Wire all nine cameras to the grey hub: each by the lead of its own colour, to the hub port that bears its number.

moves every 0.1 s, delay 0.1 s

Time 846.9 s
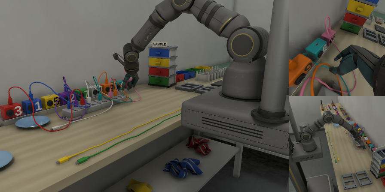C515 R480570545453587514562521576014t513521604i513557606m505536562e538476482

R491500481 B504485501
R492500482 B504486500
R493500484 B503487500
R493500485 B503488500
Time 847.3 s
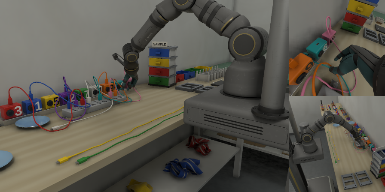C515 R480570545453587514562521576014t513521604i513557606m505536562e539475485

R493499486 B503489500
R494499487 B503490500
R495500488 B502491500
R496499489 B502492500
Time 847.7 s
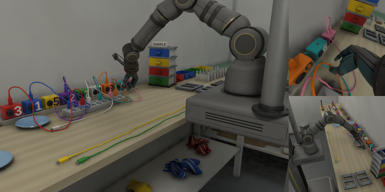C515 R480570545453587514562521576014t513521604i513557606m505536562e540475487

R496499491 B502493500
R496500493 B502494500
R497500494 B501496500
B501497500
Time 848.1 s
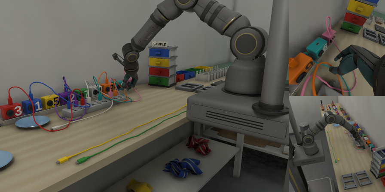C515 R480570545453587514562521576014t513521604i513557606m505536562e541475489

R499499497
hold
hold
R504497498498500500500
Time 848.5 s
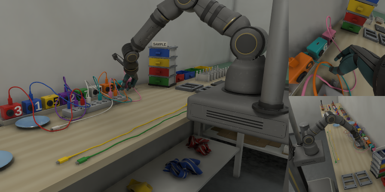C515 R479570544453587514562521576014t513521604i513557606m505536562e541474489

R508495498496499501500
R512495503492499501500
R513497509488498502500
R513499517486498502500
